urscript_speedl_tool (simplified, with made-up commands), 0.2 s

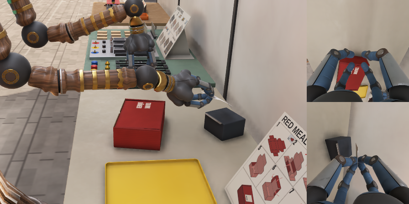R 219 527 1258, 82 38 43, 57 -65 -50, 3, tips 0 -11 178, 11 0 178, 0 11 178, -11 0 178. L -31 533 1496, 14 99 -1, 57 -7 82, 38, tips 0 29 179, 28 0 179, 0 -29 179, -28 0 179. Base. Camera 705, 1 41 91, 100 -3 0

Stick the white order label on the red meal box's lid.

right: speedl(in_tool([0.020, -0.092, -0.146, -0.24, -0.21, 0.11]), a=5)
right: rq_move(255)
right: set_thumb([0.000, 0.014, -0.005])
right: set_index([-0.010, -0.001, -0.010])
right: set_middle([0.000, -0.011, -0.005])
right: set_ring([0.008, 0.003, -0.010])
left: speedl(in_tool([0.002, -0.001, -0.002, 0.00, 0.00, 0.00]), a=5)
left: rq_move(205)
left: set_thumb([0.000, 0.000, 0.000])
left: set_index([0.000, 0.000, 0.000])
left: set_middle([0.000, 0.000, 0.000])
left: set_ring([0.000, 0.000, 0.000])
set_base([0.000, 0.000, 0.00])
